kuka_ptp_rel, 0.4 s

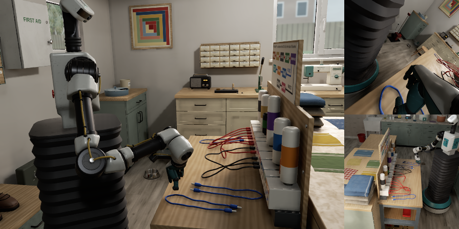R joints -8 33 113 68 -89 -69, 314 -259 45, 0 -1 -100, 9 100 -1, 31, tips 16 15 108, 16 79 108, 6 44 74, -10 40 66, -22 39 59. Torso joints 425. Base. Camera -15 -1289 593, 30 93 -22, 95 -32 -4

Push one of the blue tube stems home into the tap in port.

PTP_REL {A1 0.06, A2 1.87, A3 -0.74, A4 0.45, A5 3.70, A6 0.84}
GRIP(22.1)
SET_thumb({thumb_x 1.6, thumb_y 8.3, thumb_z -0.7})
SET_index({index_x 1.7, index_y -9.2, index_z -0.3})
